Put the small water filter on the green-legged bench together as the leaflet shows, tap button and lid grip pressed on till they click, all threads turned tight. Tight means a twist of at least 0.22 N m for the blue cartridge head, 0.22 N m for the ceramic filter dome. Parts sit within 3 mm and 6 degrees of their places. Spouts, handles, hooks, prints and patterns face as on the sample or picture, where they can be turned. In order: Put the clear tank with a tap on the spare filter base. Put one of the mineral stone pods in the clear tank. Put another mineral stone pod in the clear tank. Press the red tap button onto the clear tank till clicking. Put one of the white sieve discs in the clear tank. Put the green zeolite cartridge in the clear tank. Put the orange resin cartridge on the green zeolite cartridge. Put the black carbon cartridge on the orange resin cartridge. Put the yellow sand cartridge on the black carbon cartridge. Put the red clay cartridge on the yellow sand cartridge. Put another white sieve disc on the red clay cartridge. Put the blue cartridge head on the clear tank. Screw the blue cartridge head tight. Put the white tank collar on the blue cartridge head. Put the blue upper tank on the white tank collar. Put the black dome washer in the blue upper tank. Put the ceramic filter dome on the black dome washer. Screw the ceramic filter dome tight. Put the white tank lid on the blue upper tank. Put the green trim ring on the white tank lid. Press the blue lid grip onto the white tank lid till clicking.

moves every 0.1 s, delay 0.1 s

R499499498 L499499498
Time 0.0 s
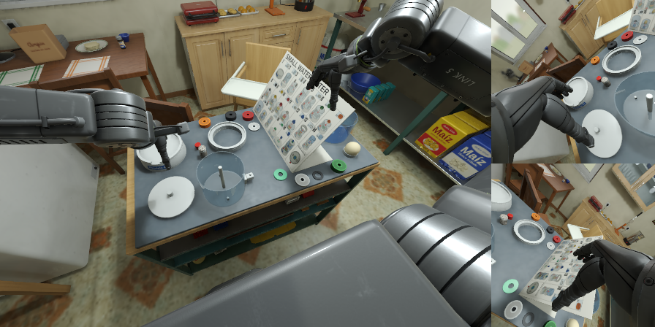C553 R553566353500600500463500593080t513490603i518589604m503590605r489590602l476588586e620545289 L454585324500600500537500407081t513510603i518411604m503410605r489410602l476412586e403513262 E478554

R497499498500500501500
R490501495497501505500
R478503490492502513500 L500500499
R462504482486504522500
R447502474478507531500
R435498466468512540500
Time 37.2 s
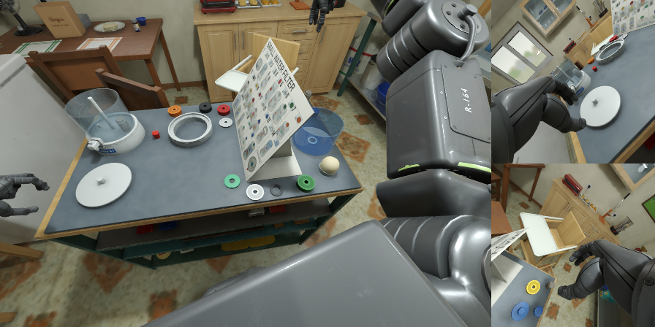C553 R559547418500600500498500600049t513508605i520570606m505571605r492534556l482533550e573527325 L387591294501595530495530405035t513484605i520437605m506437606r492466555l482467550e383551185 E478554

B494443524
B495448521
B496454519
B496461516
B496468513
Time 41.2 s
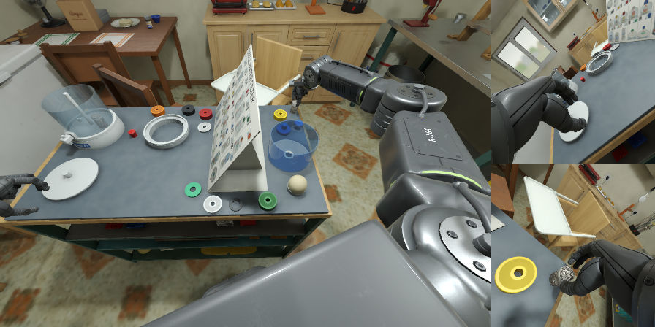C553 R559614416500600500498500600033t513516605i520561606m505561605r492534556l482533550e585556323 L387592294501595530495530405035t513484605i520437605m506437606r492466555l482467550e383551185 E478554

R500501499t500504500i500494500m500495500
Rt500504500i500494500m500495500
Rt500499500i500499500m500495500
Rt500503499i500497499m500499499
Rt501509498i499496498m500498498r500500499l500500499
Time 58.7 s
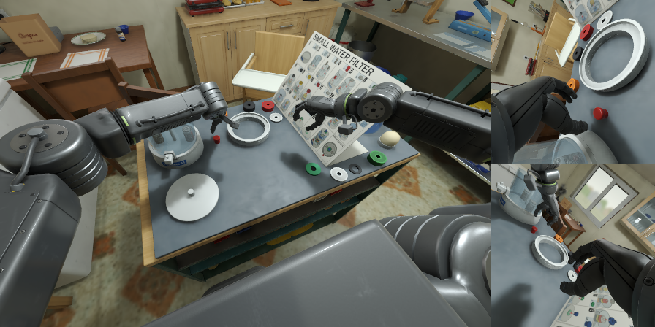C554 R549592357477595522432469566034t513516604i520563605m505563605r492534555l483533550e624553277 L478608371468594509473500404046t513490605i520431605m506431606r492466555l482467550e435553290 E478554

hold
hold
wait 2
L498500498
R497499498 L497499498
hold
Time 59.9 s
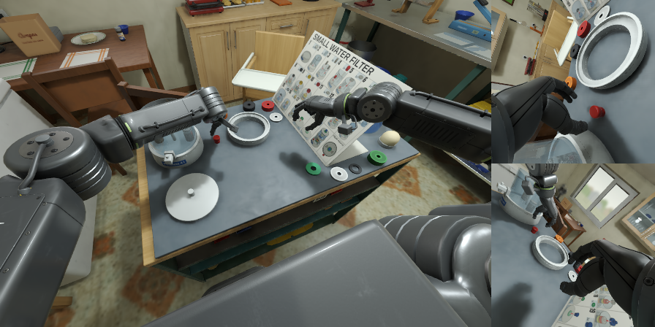C554 R548592357477595522432469566034t513516604i520563605m505563605r492534555l483533550e624553277 L478610371467594509473500404046t513490605i520431605m506431606r492466555l482467550e435555290 E478554

L499524498t500494500m500505500e504528497
L499526498t500495500i500505500m500506500e504527496
L500524498t500496500i500504500m500506500e505523496
L499519498t500496500i500504500m500506500
L499512498t500496500i500504500m500506500
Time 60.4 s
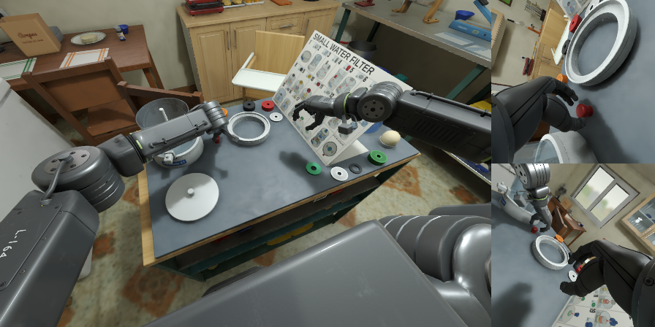C554 R548592357477595521432469566034t513516604i520563605m505563605r492534555l483533550e624553277 L478620371467594510472500404031t513482605i520438605m506440606r492466555l482467550e436564288 E478554

Lt500495500i500504500m500506500
Lt500495500i500504500m500506500
Lt500497500i500504500m500504500
Lt500500499i500504500m500501499
Li500504500
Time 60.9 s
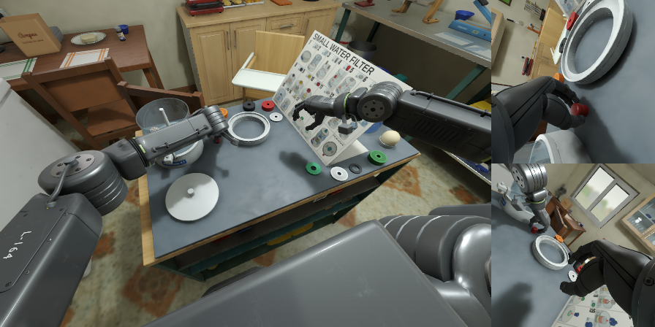C554 R548592357477595522432469566034t513516604i520563605m505563605r492534555l483533550e624553278 L477622371466594510472500404021t513479605i520444605m506445606r492466555l482467550e436567288 E478554

Li500505500
Lt501487497i500503499m499506498r500500499l500500499
Lt502478494i499506497m499510496r500500497l500500498
Lt502476493i499508497m499511496l501500498
Lt502479493i498509497l501500498
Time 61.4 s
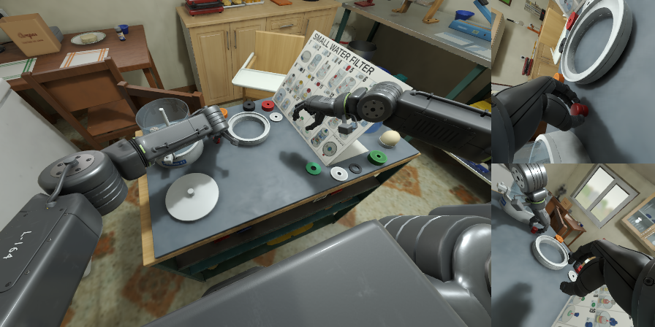C554 R548592357477595522432469566034t513516604i520563605m505563605r492534555l483533550e624553278 L477622371466594510472500404018t513477604i520446605m505446605r492466554l482467549e436567288 E478554

Lr500500498l501499498
Lr500500498
R497498499501499500500t500501500i500498500m500499500 L500497498i499510497r500500498l500500498
R488494501501495498500t500504500i499499500 L501489493500503500500
R475488503503490496500t500501500 L502480485500509500500t501481493r500500498l500500498
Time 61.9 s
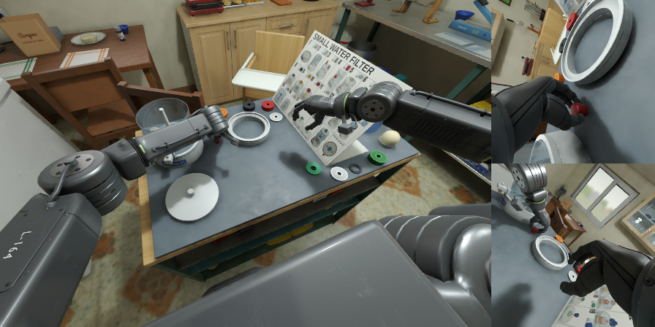C554 R548592357477595522432469566033t513516604i520562605m505562605r492534555l483533550e624553278 L478622370466594510472500404018t513476604i520446605m504446605r492466551l482467546e436567288 E478554

R456481506504482494500t500503500i500499500m500499500 L505474467500519500500
R441475508506475492500t500499500 L508471450500530499500t501478492i498511496m500513494r500499498l500499498e450484485
R430472510507470490500 L510470436500538499500t502475491i498513496m500514494r500499498e444480479
R424471511509466488500 L507469432500542500500t502472489i498514495m500515493e446480475
R421473511509465489500 L496470436499544500500r500499499l500499499e447478470
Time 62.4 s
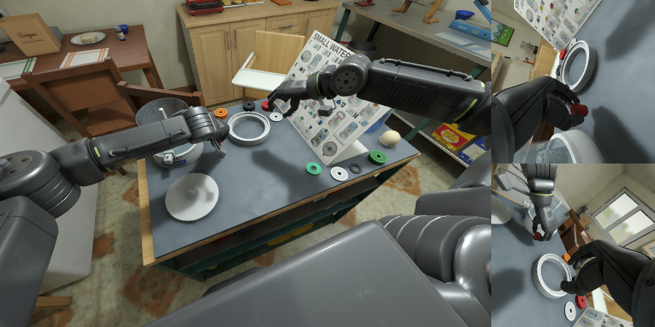C554 R526583361481596522411474537030t513518604i520561605m505561605r492534555l483533550e616545295 L481610353473594523438501421017t513476604i520446605m505446605r492465548l482466544e419561283 E478554

R419477511509465490500 L482474445498545500500
R418481511510468492500 L468479461498546500500
R417486511510471494500 L458483475499545500500
R417494512511472495500 L450487487499545499500
R418501512512471495500e415505531 L445489494499544499500
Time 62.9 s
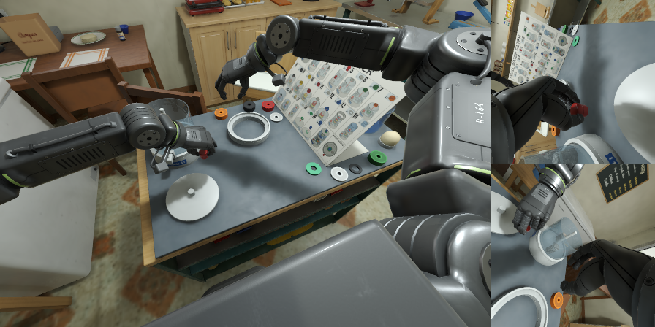C554 R491574368483595526402487487031t513517604i520561605m505561605r492534555l483533550e587534320 L471601335491594534403498478017t512476604i520446605m505446605r492465547l482465543e399553269 E478554

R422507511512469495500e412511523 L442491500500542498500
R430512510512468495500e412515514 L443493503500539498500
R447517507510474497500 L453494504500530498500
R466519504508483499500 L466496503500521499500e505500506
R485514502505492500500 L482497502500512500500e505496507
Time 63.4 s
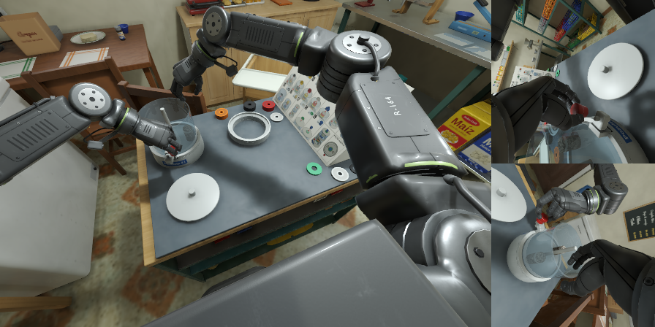C554 R461578372477592532417499444031t513517604i520561605m505561605r492534555l483533550e552538330 L449598335512594533406500533016t512476604i520448604m505446605r492465547l482465543e395556263 E478554

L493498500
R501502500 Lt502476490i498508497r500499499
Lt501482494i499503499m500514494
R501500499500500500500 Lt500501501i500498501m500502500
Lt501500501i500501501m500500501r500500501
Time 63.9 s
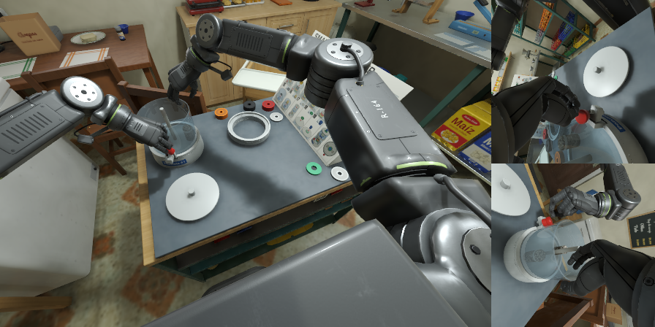C554 R458581373475591534419500441031t513517604i520561605m505561605r492534555l483533550e546541330 L445597336514594532408500540000t513461600i519453603m505457601r492464547l482465543e395555264 E478554

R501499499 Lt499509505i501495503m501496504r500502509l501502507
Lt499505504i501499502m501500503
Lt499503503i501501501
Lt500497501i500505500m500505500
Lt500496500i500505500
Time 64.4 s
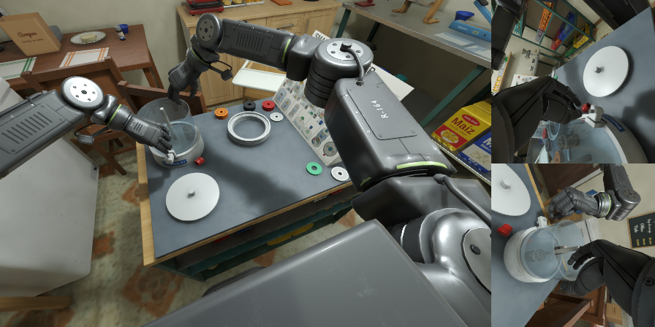C554 R458581373475591534420500441031t513517604i520561605m505561605r492534555l483533550e546541330 L445597336514594532408500540001t513467605i520452605m506455605r492466555l482467550e395555264 E478554

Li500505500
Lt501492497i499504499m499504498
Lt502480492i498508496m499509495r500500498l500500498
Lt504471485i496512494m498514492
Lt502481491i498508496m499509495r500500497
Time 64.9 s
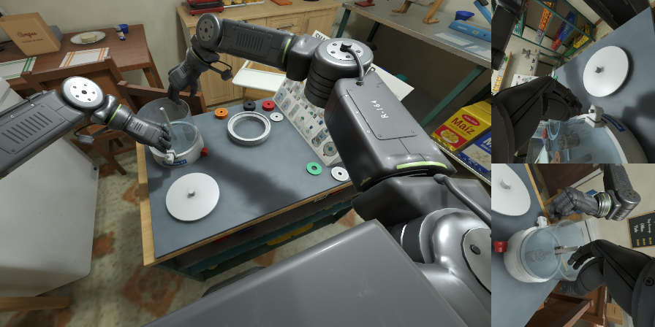C554 R458581373475591534419500441031t513517604i520561605m505561605r492534555l483533550e546541330 L445597336514594532408500540000t513462604i520457605m506458605r492466555l482467549e395555264 E478554

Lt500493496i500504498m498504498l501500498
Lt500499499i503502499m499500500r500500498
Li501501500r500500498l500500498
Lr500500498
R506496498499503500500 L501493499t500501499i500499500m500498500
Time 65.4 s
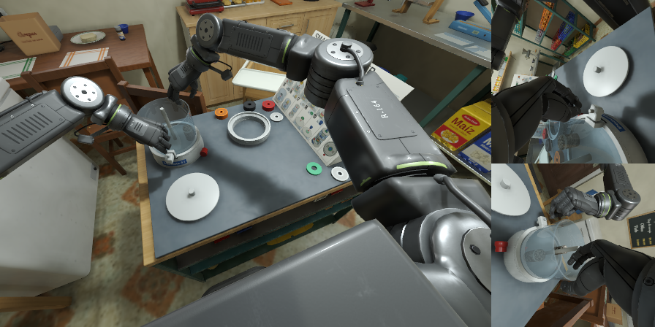C554 R458581373475591534419500441031t513517604i520561605m505561605r492534555l483533550e546541330 L445597336514594532408500540000t513463604i520455605m505459605r492466551l483467546e395555264 E478554

R516490496497508501500 L501482499t499512501i501490501m500487502r500500501l500500501e500485501
R533489494494516502500 L501466499500498500500t499524501i500480501m500478501r499500503l500500503e499475501
R552494490491525504500 L501450499500493500500t499526501i501478500m500475500e497470497
R568502487488532506500 L508440499500488500500i499485499r500499503e499469499
R576508485487533507500 L518436501500484500500m500492499r500500502l500500501e502468500
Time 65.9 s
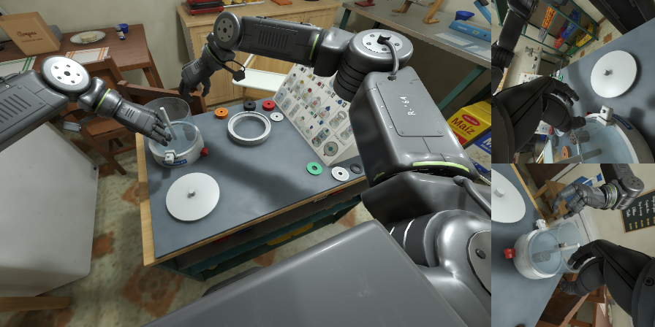C554 R471579371480593532408494460031t513517604i520561605m505561605r492534555l483533550e559538329 L446585336513594532406500535038t513486605i521435606m505435606r491466553l482467548e394548264 E478554

R580511485487533507500 L532449505500483500500l500500501e508472506
R580513485487532506500 L547472509500483500500t501500500l500500501
R581513485488532507500 L548505509500482500500t500499500r500500501
R581513485490532509500 L536537506500480500500t500499500m500501500
R581513485491532510500 L519559502500480499500
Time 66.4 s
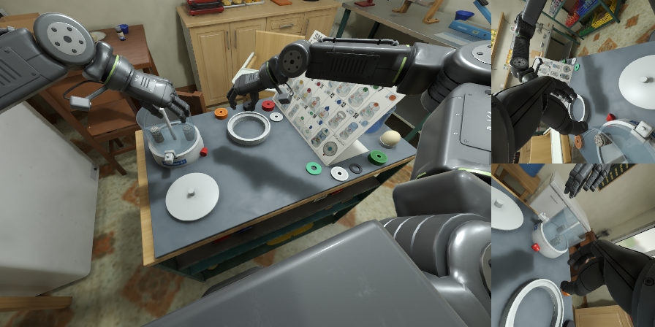C554 R505584365483596524403480511031t513517604i520561605m505561605r492534555l483533550e595537316 L460572339503594534400499509046t513490604i520431605m505431605r492466555l482467550e397537267 E478554

R580513484492532510500 L508570499501481499500
R576513485492531509500 L502570498501483499500
R571512486493528509500 L500565498501485500500e498522500
R560510489494524507500 L499553498500488500500e501517501
R545508492496518505500e517519459 L500540498500491500500e503511501
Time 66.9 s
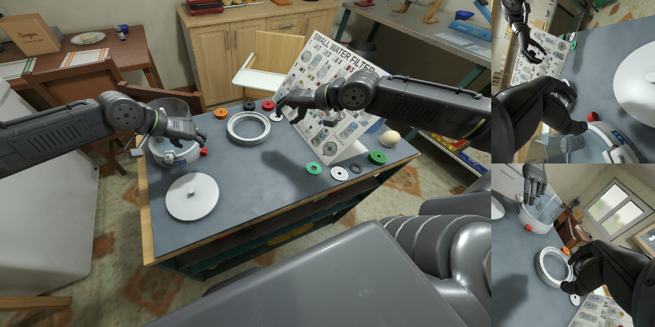C553 R538589359478595522422470555031t513517604i520561605m505561605r492534555l483533550e620548289 L464601340494594534402500482046t513490604i520431605m505432605r492466556l482467550e396547267 E478554

R529505495497512503500 L499525498e501507501
R514502497
hold
L500500499
hold
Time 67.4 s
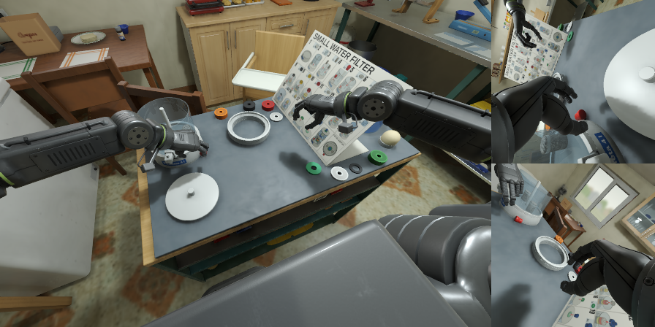C554 R548591357477595522432469566031t513517604i520561605m505561605r492534555l483533550e624554278 L463609340492594533403500476046t513490604i520431605m505432605r492466556l482467550e397549268 E478554

hold
hold
hold
R500499499 L500500499
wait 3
L501487501502494500500
L502473505503488501500
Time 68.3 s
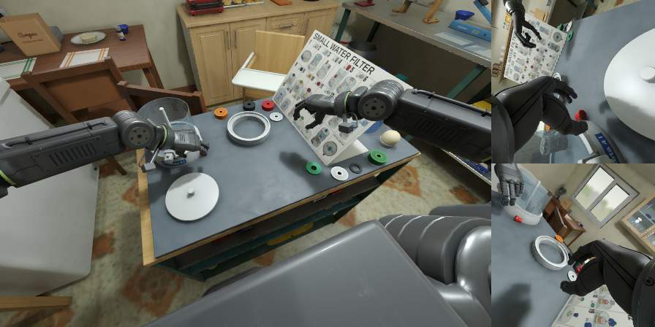C554 R549591357478595522432469566031t513517604i520561605m505561605r492534555l483533550e624554278 L464609340492594533403500476046t513490604i520431605m505432605r492466556l482467550e397549268 E478554

L504455509506478503500
L506444514508471504500
L508439521509470503500
L509447527508471503500
L507485524506470505500
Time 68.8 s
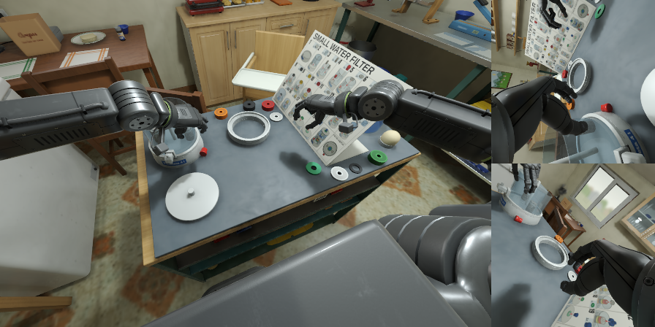C553 R549591357478595522432469566031t513517604i520561605m505561605r492534555l483533550e624554278 L465588347475590536417500444046t513490604i520431605m505432605r492466556l482467550e400536270 E478554

L506526518506468506500
L504554510506468507500e535526530
L503561504506471507500e534534527
L502552500505477505500e528532520
R500499498 L501539498504484504500e522527514
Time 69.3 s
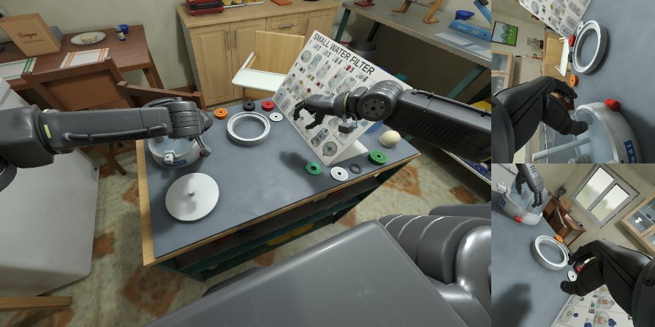C554 R548591357478595522432469566031t513517604i520561605m505561605r492534555l483533550e624554277 L467603353451583526453500412046t513490604i520431605m505432605r492466556l482467550e416543283 E478554

L500523498502491502500e514516508
L500511498
hold
hold
hold
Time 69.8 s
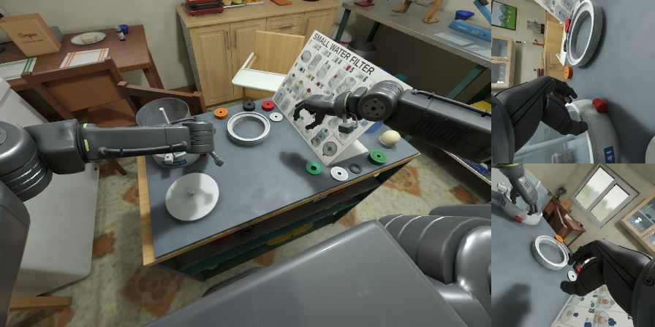C554 R549591357478595522432469566031t513517604i520561605m505561605r492534555l483533550e624554277 L467609353448582523460501408046t513490604i520431605m505432605r492466556l482467550e419547285 E478554

L501508499t500497500i500503500m500503500
L502516500500501501500t500495500i500505500m500505500
L502524500t500495500i500505500m500505500
L501526500t500496500i500505500m500505500
L500525499500500500500t500496500i500505500m500505500
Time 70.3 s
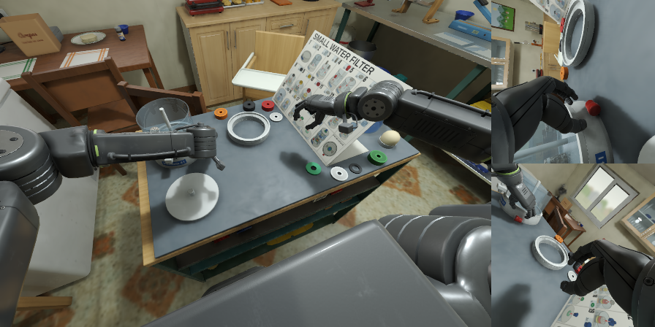C554 R549591357478595522432469566031t513517604i520561605m505561605r492534555l483533550e624554277 L468615353447582523460500408037t513485604i520436605m505437605r492466556l482467550e421550285 E478554

L499520499t500496500i500505500m500505500
L500512499t500496500i500506500m500505500
L500505499t500496500i500505500m500505500
Lt500496500i500506500m501505500
Lt500496500i500506500m501505500
